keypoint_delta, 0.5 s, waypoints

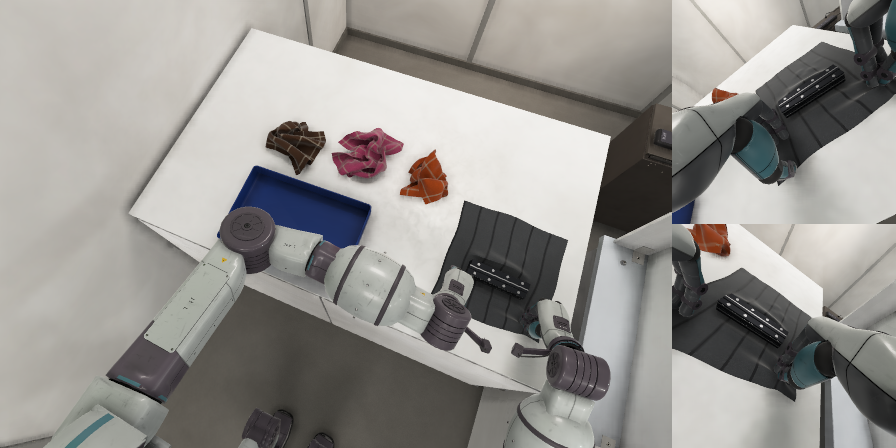R 451 1009 106, -1 100 -1, 41 1 91, 0, tips 22 57 152, 32 64 155, 7 57 153. L 255 1012 178, -1 100 -1, -45 -2 -89, 42, tips 21 -26 153, 30 -89 154, 6 -89 154. Base. Camera 1847, -4 93 36, 100 4 0

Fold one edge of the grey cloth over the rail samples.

Rt504531484i496474487m499492495 L499501498499501496503501504t500500500i500500500m500500500 B500500500
